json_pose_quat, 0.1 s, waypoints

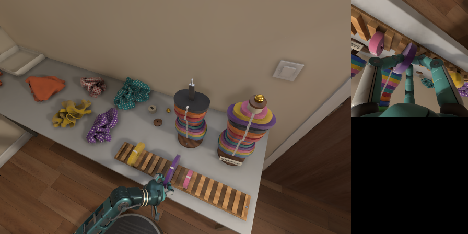R 408 -200 877, 61 -8 -79, 13 99 0, 14, tips 0 -22 151, 11 6 150, -10 6 148. Base. Camera 246 -358 1692, 53 22 -82, 30 -95 -6
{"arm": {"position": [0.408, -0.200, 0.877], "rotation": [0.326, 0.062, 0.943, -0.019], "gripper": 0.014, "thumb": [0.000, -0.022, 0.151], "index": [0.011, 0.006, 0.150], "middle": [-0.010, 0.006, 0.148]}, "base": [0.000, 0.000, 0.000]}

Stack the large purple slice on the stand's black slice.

{"arm": {"position": [0.409, -0.200, 0.906], "rotation": [0.327, 0.065, 0.943, -0.016], "gripper": 0.000, "thumb": [0.000, -0.008, 0.145], "index": [-0.002, -0.001, 0.142], "middle": [-0.001, 0.000, 0.144]}, "base": [0.000, 0.000, -0.001]}
